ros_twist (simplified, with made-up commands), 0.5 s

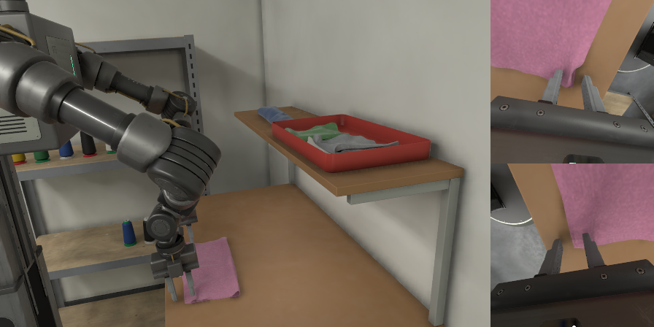R 339 -174 21, 9 0 -100, 100 -1 9, 34. L 362 78 22, 9 0 -100, -100 2 -9, 33. Base. Camera 358 -959 592, 20 93 -30, 97 -23 -7

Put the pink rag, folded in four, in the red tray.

right_twist: {linear: {x: -0.057, y: 0.001, z: 0.017}, angular: {x: 0.01, y: 0.14, z: 0.00}}
right_gripper: {position: 0.034}
left_twist: {linear: {x: -0.056, y: 0.000, z: 0.016}, angular: {x: 0.00, y: 0.14, z: 0.00}}
left_gripper: {position: 0.033}
cmd_vel: {linear: {x: 0.000, y: 0.000}, angular: {z: 0.000}}
